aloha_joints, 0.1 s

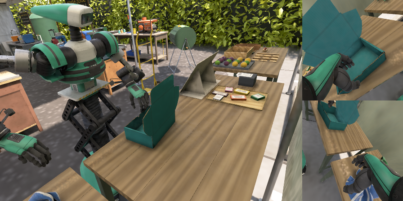R joints 54 123 -82 111 145 -38 -75, 283 -511 154, 0 0 -100, 86 51 0, 77, tips 15 1 124, 21 93 125, 4 93 125, -13 93 122, -27 91 109. L joints 34 25 -55 125 12 -94 51, 399 4 124, -1 -1 -100, -98 19 1, 53, tips 15 -13 124, 21 -81 125, 4 -81 126, -12 -81 122, -27 -84 110. Torso joints 288. Base. Camera 944 -679 618, -49 74 -46, 86 51 -9
[0.590, 0.433, -0.957, 2.179, 0.212, -1.645, 0.897, 0.55, 0.015, -0.013, 0.124, 0.021, -0.081, 0.125, 0.004, -0.081, 0.126, -0.012, -0.081, 0.122, -0.027, -0.084, 0.110, 0.947, 2.141, -1.432, 1.934, 2.534, -0.663, -1.305, 0.81, 0.015, 0.001, 0.124, 0.021, 0.093, 0.125, 0.004, 0.093, 0.125, -0.013, 0.093, 0.122, -0.027, 0.091, 0.109, 0.288, 0.000, 0.000, 0.000]

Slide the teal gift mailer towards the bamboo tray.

[0.616, 0.281, -1.035, 2.073, 0.077, -1.741, 1.020, 0.48, 0.015, -0.018, 0.124, 0.021, -0.078, 0.125, 0.004, -0.079, 0.125, -0.012, -0.078, 0.122, -0.028, -0.082, 0.109, 1.024, 2.158, -1.497, 1.879, 2.523, -0.706, -1.309, 0.81, 0.015, 0.001, 0.124, 0.021, 0.093, 0.125, 0.004, 0.093, 0.125, -0.013, 0.094, 0.122, -0.028, 0.094, 0.107, 0.288, 0.000, 0.000, 0.000]
